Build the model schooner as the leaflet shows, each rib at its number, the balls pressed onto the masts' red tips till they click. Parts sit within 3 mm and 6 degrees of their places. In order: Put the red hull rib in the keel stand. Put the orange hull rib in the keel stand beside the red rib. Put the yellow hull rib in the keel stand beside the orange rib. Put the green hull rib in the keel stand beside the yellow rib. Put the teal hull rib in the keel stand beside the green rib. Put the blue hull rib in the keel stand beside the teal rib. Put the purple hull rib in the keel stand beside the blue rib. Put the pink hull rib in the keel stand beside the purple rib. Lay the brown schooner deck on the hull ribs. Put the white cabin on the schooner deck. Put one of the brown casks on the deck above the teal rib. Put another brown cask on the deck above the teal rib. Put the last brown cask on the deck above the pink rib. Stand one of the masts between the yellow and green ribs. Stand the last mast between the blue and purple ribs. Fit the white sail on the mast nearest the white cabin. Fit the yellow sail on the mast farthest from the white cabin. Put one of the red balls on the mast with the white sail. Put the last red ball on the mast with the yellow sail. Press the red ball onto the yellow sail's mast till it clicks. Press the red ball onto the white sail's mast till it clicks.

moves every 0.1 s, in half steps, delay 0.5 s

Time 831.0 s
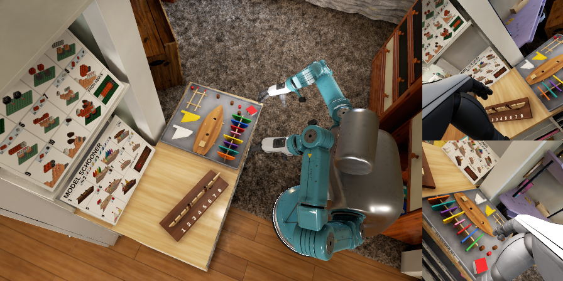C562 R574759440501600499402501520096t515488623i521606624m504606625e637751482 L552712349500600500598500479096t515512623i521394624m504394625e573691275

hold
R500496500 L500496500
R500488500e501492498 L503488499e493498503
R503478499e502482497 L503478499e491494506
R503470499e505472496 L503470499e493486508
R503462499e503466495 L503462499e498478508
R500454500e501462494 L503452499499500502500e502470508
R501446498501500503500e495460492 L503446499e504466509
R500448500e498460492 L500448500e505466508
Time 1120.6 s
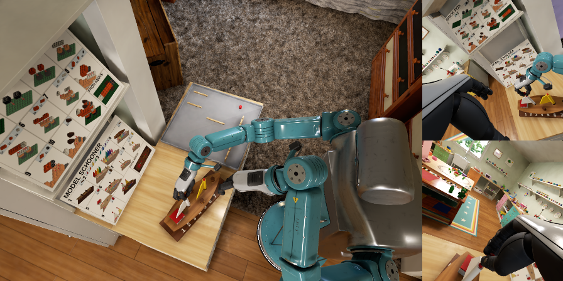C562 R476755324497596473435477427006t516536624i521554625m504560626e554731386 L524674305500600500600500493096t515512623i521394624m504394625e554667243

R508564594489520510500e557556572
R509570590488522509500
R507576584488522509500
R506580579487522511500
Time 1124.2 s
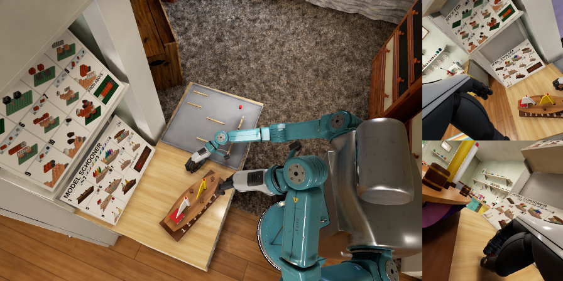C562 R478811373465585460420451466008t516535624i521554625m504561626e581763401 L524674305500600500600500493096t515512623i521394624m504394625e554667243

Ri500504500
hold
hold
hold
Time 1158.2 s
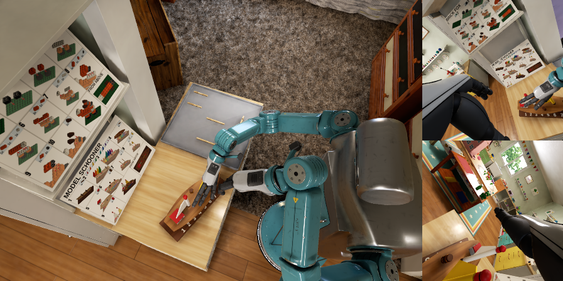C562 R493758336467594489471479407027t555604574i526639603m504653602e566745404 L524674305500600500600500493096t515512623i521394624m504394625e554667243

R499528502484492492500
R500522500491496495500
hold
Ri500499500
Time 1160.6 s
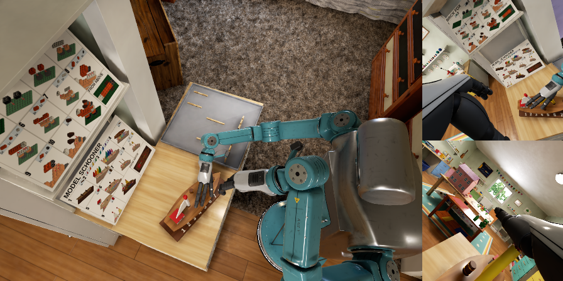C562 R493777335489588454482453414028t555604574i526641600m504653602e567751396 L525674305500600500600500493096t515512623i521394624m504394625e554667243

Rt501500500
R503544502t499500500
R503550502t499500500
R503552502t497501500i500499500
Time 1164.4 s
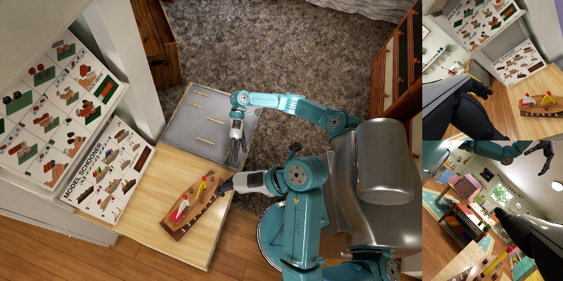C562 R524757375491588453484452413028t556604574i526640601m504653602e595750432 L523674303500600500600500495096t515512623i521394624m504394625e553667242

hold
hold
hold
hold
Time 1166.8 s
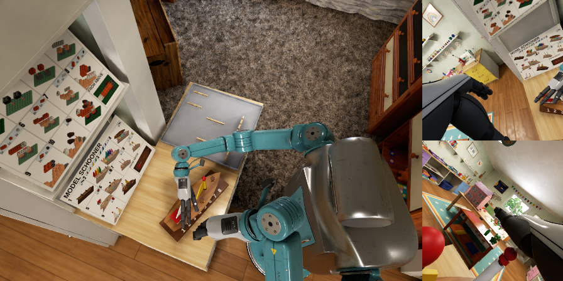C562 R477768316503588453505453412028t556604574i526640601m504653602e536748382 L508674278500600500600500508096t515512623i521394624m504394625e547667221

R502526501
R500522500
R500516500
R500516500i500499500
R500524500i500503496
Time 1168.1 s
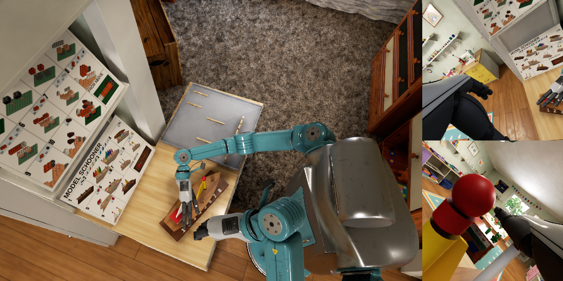C562 R477777316502588453505453412029t556604574i526641601m504653602e538750381 L509674278500600500600500508096t515512623i521394624m504394625e547667221

R503544502
R504550500t500501500i500499500
R504552500i501503496
Rt500500499
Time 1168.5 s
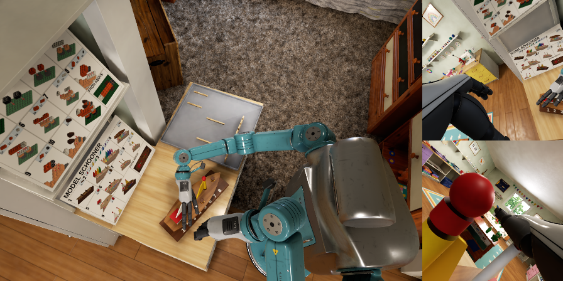C562 R477777316501589454505454411028t555604574i526640601m504653602e537750381 L509674278500600500600500508096t515512623i521394624m504394625e546667221

Rt496502500
Rt493503501i500503496
Ri500499500
R505538503t496501500i500503496
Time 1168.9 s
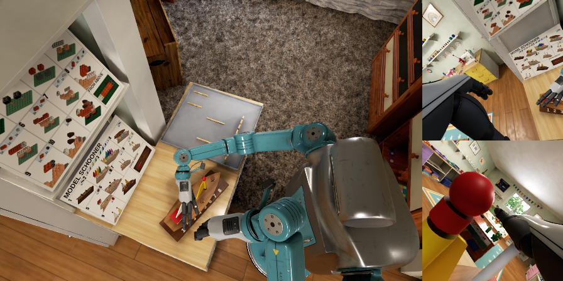C562 R477777316501589454505454411028t556604575i526640601m504653602e537750381 L509674278500600500600500508096t515512623i521394624m504394625e547667221

R505516503t501500500
R506492501t501500500
R504466500
R506438501497506501500e502490524
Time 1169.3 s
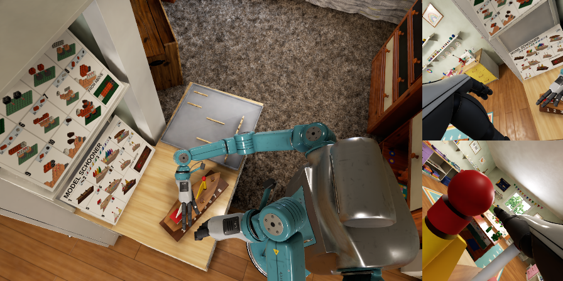C562 R476777316501589455505455411028t556604574i527641601m504653602e537750381 L509674278500600500600500508096t515512623i521394624m504394625e546667221

R511422505505518503500i500499500e510488546
R522428511512528503500t501500500i500502497e520492556
R529446518515534502500
R538468523517536503500
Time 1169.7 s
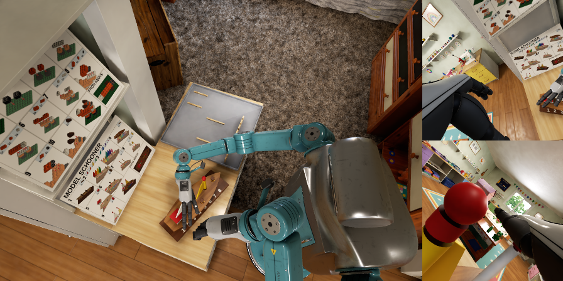C562 R477776316502590456505455411028t555604574i526641600m504653602e537750382 L508674278500600500600500508096t515512623i521394624m504394625e546667221

R543488526517536503500i501504495
R543508526517534503500
R537530520518534501500
R527546514518534501500t501500500
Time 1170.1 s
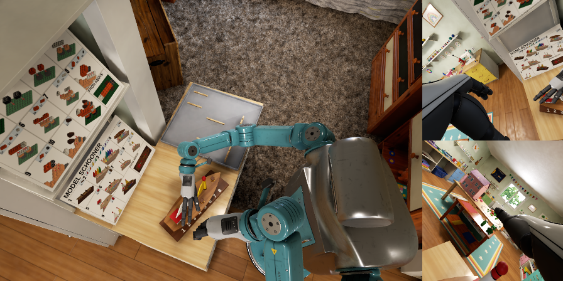C562 R480761318495592461492461408027t555604574i526639602m504653602e539748390 L508674278500600500600500508096t515512623i521394624m504394625e547667221

R518552509517534503500t499500500i500499500
R514556504517534503500t500499500i500503496
R511556502520536503500t499500500
R505558499520536503500t502500500
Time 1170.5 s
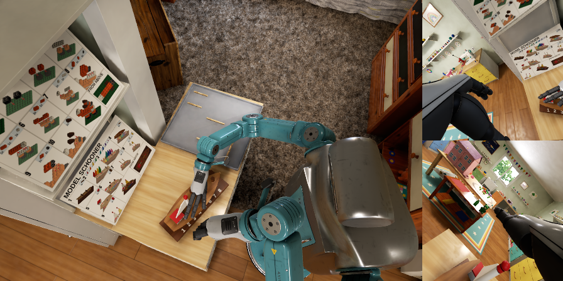C562 R488760324484596476469472409028t556604574i527641601m504653602e547749402 L508674278500600500600500508096t515512623i521394624m504394625e547667221

R503560499518534504500t501500500
R503562499514528504500t498501500i500499500
R500558500508516502500t498501500i500503496
R500544500504506500500
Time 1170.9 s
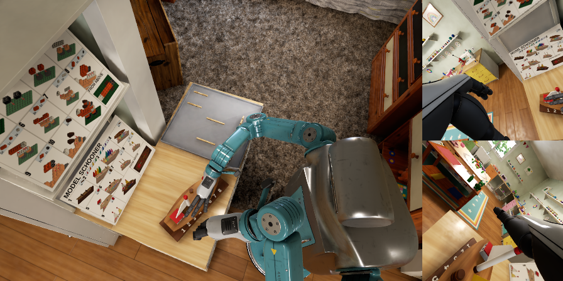C562 R492771326478597494448483417029t557603574i526639602m504653602e553752405 L508674278500600500600500508096t515512623i521394624m504394625e547667221

R500520500502502501500
R500504500t501500500
Ri500499500
Rt499500500i501503496
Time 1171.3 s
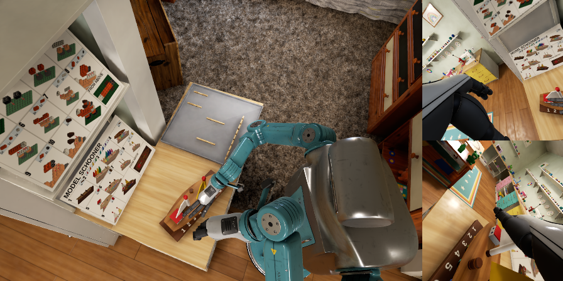C562 R492784327477597510430491429028t556604574i526639602m504653602e555759399 L508674278500600500600500508096t515512623i521394624m504394625e547667221

R497502501
R488502504t499500500
R478502505501502498500
R481502500501510498500t501500500
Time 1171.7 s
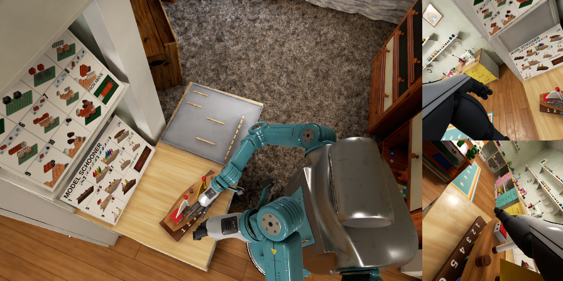C562 R492788327477597512429492430028t556604574i526641600m504653602e557761398 L508674278500600500600500508096t515512623i521394624m504394625e547667221

R491502495500518500500i500499500
R500500493500518500500i500503497
R501500494500512500500i500503496
R500500496500506500500
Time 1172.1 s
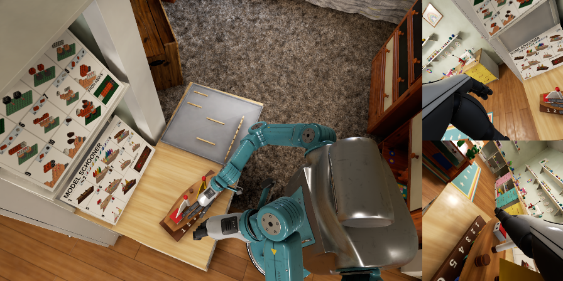C562 R492788327477597512429492430028t555604574i527641601m504653602e557761398 L508674278500600500600500508096t515512623i521394624m504394625e547667221

Ri500500499
Ri500499500
Ri500503496
hold
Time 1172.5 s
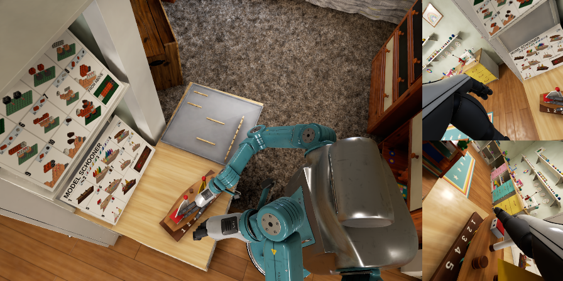C562 R489788327479597514423492437028t556604574i526639602m504653602e556762394 L508674278500600500600500508096t515512623i521394624m504394625e547667221

R515490502499502502500
R541474506495504504500
R553468494490510508500
R548476471483516513500
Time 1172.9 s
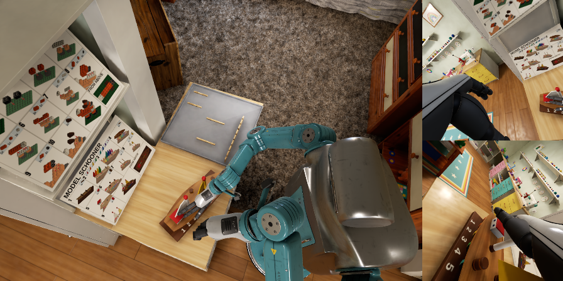C562 R489788326479597515421492439027t556604574i526638603m504653602e556763393 L508674278500600500600500508096t515512623i521394624m504394625e547667221

R537488447478520517500
R529498440477522519500
R528502449477522519500
R536506468477522519500
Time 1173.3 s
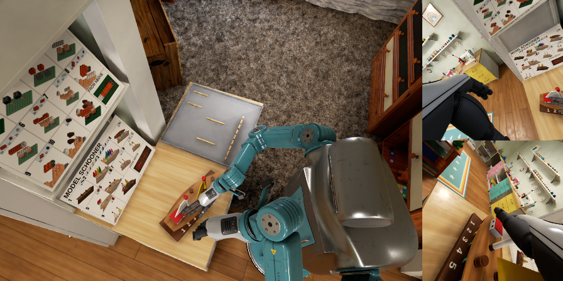C562 R494785327477597513420489441028t556604574i526640601m504653602e557763395 L508674278500600500600500508096t515512623i521394624m504394625e547667221

R537508497475522518500
R533508534475522518500e575512534
R525514555477522519500e580500553
R520526559477520519500
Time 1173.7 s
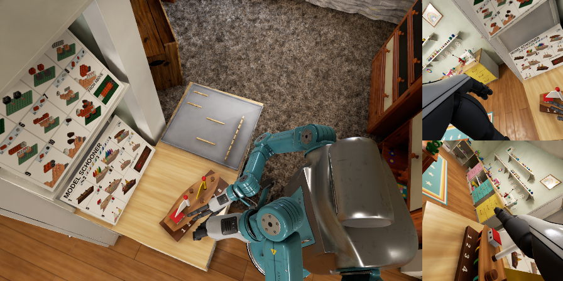C562 R501783318468595504415474454028t556604574i526640601m504653602e565771389 L508674278500600500600500508096t515512623i521394624m504394625e547667221

R517542550478520517500
R512558538480522518500
R507562523484518514500
R505556510490508508500
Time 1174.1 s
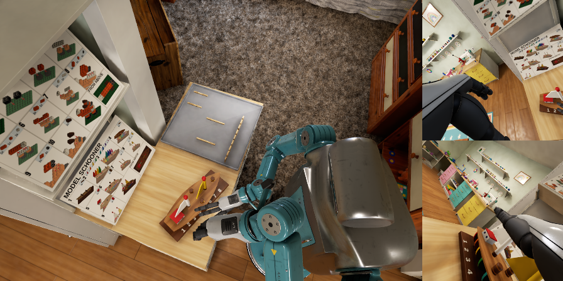C562 R508784318455589492414454477028t556604574i526640601m504653602e580776388 L508674278500600500600500508096t515512623i521394624m504394625e547667221

R502540504
hold
R499504502
hold
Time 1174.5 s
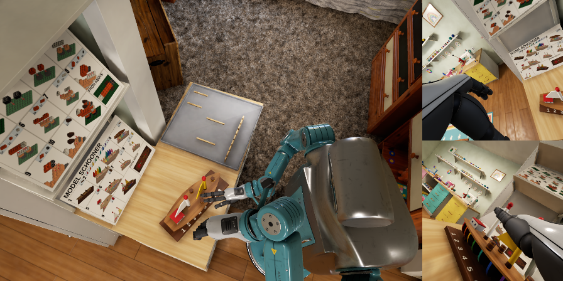C562 R511792327444582487418443496028t556604574i526640601m504653602e597775396 L508674278500600500600500508096t515512623i521394624m504394625e547667221

hold
R490500501500502500500e487502499
R478502501500504500500
R476502497501510498500
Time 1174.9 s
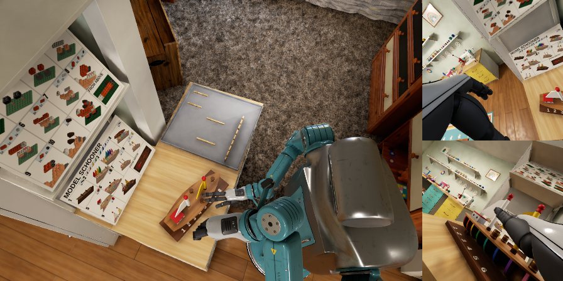C562 R512800328440579485420440502028t556604574i526640601m504653602e603776394 L508674278500600500600500508096t515512623i521394624m504394625e547667221

R481500493500516500500
R486500489500522500500
R487500487500524500500
R487500490500518500500
R491500495500510500500
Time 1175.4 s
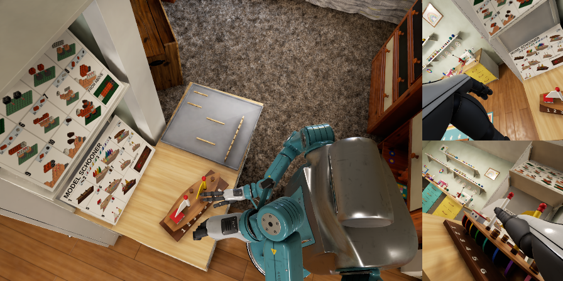C562 R509800328440579486420440503028t556604574i526640601m504653602e601776394 L508674278500600500600500508096t515512623i521394624m504394625e547667221

hold
R500500500500502500500
hold
hold
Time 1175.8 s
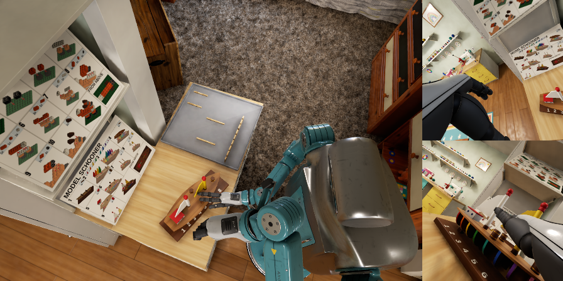C562 R505800326439579496421440515028t556604574i526640601m504653602e600780383 L508674278500600500600500508096t515512623i521394624m504394625e547667221

R524494515
R550488530
R568480550e553474563
R576476567e559462580
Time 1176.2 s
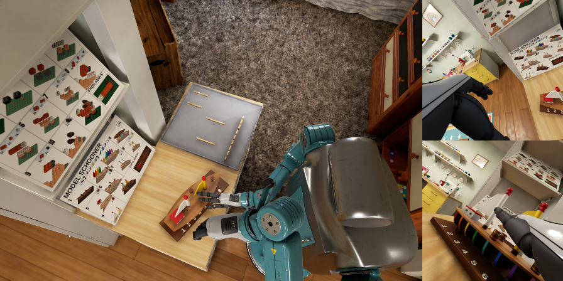C562 R505800326439579498422440518028t556604574i526640601m504653602e600781380 L508674278500600500600500508096t515512623i521394624m504394625e547667221

R578478580e563448590
R576484586e561434593
R574490587e554420596
R573494589e543408594
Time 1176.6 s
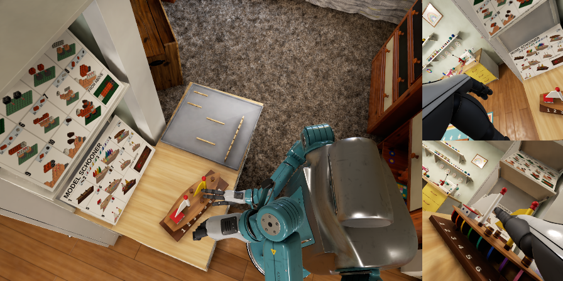C562 R510799329439579498422440518028t556604574i526640601m504653602e604780383 L508674278500600500600500508096t515512623i521394624m504394625e547667221

R572494590
R567494585
R555498568
R538500549
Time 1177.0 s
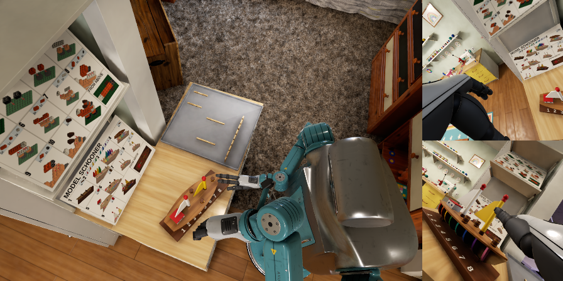C562 R527794347439579498422440518028t556604574i526640601m504653602e617769402 L508674278500600500600500508096t515512623i521394624m504394625e547667221

R520500529
hold
hold
hold
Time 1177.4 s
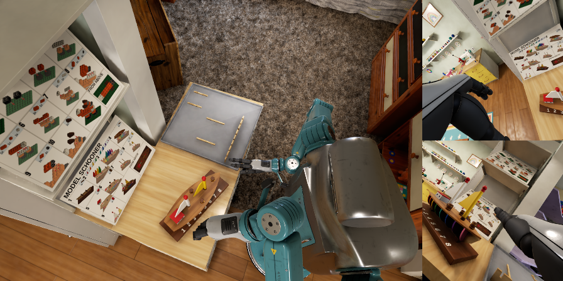C562 R542793365439579498422440517028t556604574i526640601m504653602e624748421 L508674278500600500600500508096t515512623i521394624m504394625e547667221

hold
hold
hold
hold
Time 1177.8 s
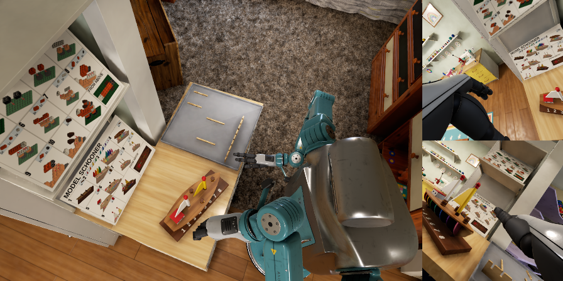C562 R546793370439579498422440518028t556604574i526640601m504653602e623739427 L508674278500600500600500508096t515512623i521394624m504394625e547667221

hold
hold
hold
hold
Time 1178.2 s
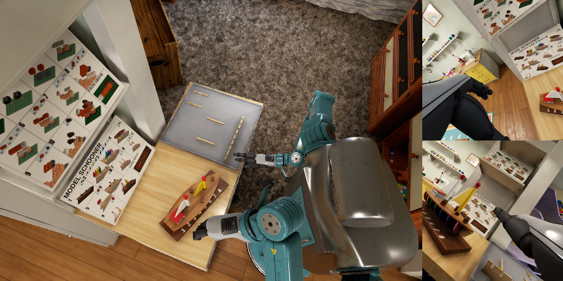C562 R546793370439579498422440518028t556604574i526640601m504653602e623739426 L508674278500600500600500508096t515512623i521394624m504394625e547667221

hold
hold
hold
hold
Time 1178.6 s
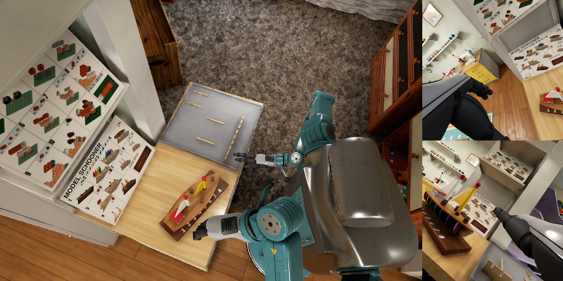C562 R546793370439579498422440518028t556604574i526640601m504653602e623739426 L508674278500600500600500508096t515512623i521394624m504394625e547667221

done
